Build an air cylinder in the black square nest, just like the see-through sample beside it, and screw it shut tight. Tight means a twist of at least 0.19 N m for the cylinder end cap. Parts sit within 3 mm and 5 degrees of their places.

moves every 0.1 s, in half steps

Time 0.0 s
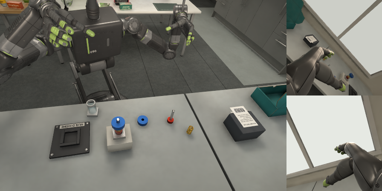C547 R464558356587533463479457412096t515488623i521606624m504606625r487607622l472604602e375604366 L551592435439517423421492561096t515512623i521394624m504394625r487393622l472396602e562658508

R497498501 L497498501
hold
Ri501500500r500489501l500498501
Ri502500500m501500500r500458494l502476507
Rm502500500r502436467l506446496
Rr503448447l507438468
Ri501500500r502475456l504461454
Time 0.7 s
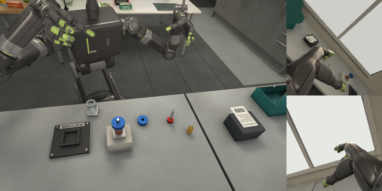C547 R464558356587533463479457412096t515488623i523606624m506606625r489543592l477551599e375604366 L551592435438517423421492561096t515512623i521394624m504394625r487393622l472396602e562658508

Rl502488462
hold
Ri500498501r500501495l501500494
R498514504504504502500t500506501i500491501m500494500l500500498
R500538504510510502500t500511501i500486501m500488500
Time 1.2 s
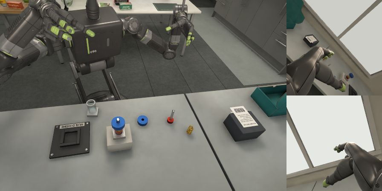C547 R464559356586534462478458412096t515489623i524602625m506605625r490540567l479539560e375604366 L551592435438517423421492561096t515512623i521394624m504394625r487393622l472396602e562658508

R504562511515518505500t500511501i500488500m500488500
R503580517520526505500t500512500i500496500m500488500e521480499
R501588525522532504500t500506500i500496500m500495500e514456502
R497590530522534504500t500505500m500495500e515444505
R495586533522532504500t500509501i500494500m500496500r500500499l501500499e519428511
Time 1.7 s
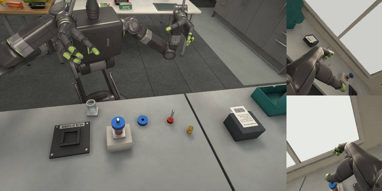C547 R464579360576543451460471413071t515504624i524589626m506590625r490540567l478539560e379598366 L551592435438517423421492561096t515512623i521394624m504394625r487393622l472396602e562658508

R493582532521530503500t500501500i500499500m500498500l501500500e512398530
R492580531521532503500e511376543
R487582532521534503500e527376550
R485588535522534504500t500499500e550396548
R485588537522534504500e564418542
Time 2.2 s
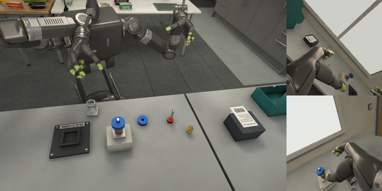C547 R462601368560554440438484423068t515505624i524588626m506588625r490540566l479539559e386571375 L551592435438516423421492561096t515512623i521394624m504394625r487393622l472396602e562658508

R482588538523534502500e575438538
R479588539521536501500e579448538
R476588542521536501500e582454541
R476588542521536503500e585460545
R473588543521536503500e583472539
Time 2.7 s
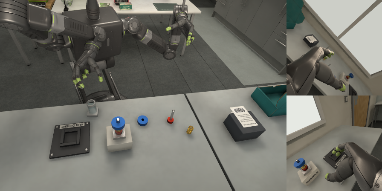C547 R457624378540566436417495444067t515505625i524588626m506588625r490540566l479539559e406558385 L551592435438516423421492561096t515512623i521394624m504394625r487393622l472396602e562658507

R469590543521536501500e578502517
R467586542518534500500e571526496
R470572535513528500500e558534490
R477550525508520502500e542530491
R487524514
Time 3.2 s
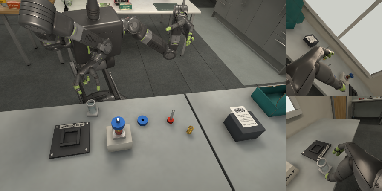C547 R449644387522574436406500467067t515505625i524588626m506588625r490540566l479539559e422562387 L551592435438517423421492561096t515512623i521394624m504394625r487393622l472396602e562658507

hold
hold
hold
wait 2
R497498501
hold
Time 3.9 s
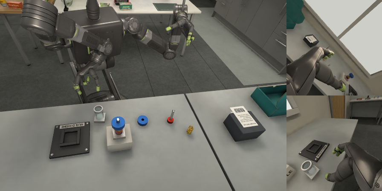C547 R449645387521574436405500468067t515505625i524588626m506588625r490540566l479539559e423563386 L551592435438516423421492561096t515512623i521394624m504394625r487393622l472396602e562658507

hold
R502498490498494499500
R510498478499488497500
R517498468499480497500
R522500464498478499500
R520500467498478499500
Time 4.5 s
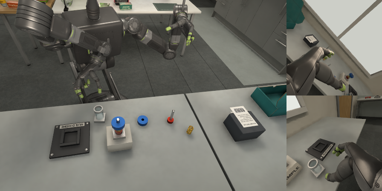C547 R452645382529573439410500457067t515505625i524588626m506588625r490540566l479539559e419563384 L551592435438517423421492561096t515512623i521394624m504394625r487393622l472396602e562658507

R515498474498484499500
R507498486500490500500
R503498495
hold
hold
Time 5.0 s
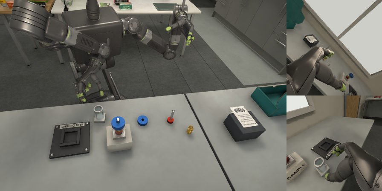C547 R455645378534573441413500451067t515505625i524588626m506588625r490540566l479539559e416564383 L551592435438516423421492561096t515512623i521394624m504394625r487393622l472396602e562658508

hold
R507514481t500504500i500495500m500495500
R517530464i500491500
R524540454t500504500i500496500m500495500
R523538456t500504500i500496500m501495500
